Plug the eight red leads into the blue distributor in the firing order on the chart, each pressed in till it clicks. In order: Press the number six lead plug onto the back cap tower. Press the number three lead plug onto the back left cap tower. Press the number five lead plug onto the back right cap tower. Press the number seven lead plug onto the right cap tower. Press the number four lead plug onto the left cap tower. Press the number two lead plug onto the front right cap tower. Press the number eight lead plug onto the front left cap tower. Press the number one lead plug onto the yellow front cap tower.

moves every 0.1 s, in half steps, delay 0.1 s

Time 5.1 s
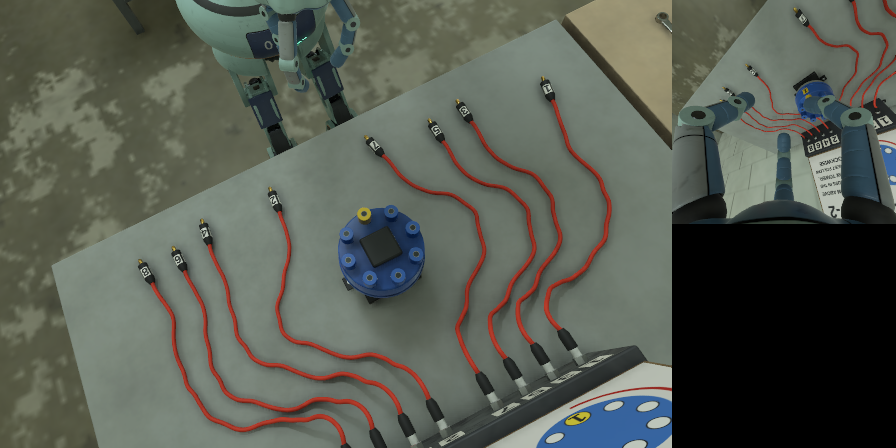C570 R477624345497597476575487435056t500457647i528516647m472516647e448523433

R412564441525468524500t500512500i495497500m505497500
R412564441524466519500t500513500
R412566441524462515500t500506498i490494496m510494496
R414568441526460511500t500504500i499499500m501499500
R416570442525460508500t500502500
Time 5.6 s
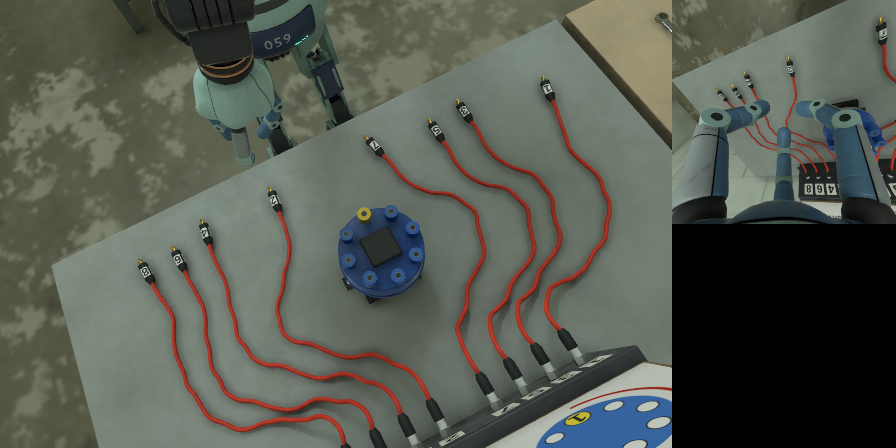C570 R453641329485599497592513464031t500473646i519511645m481511645e453530405

R418572443523458503500
R421572446522456501500
R422570449520456500500
R425572451519456497500
R429574452518456494500
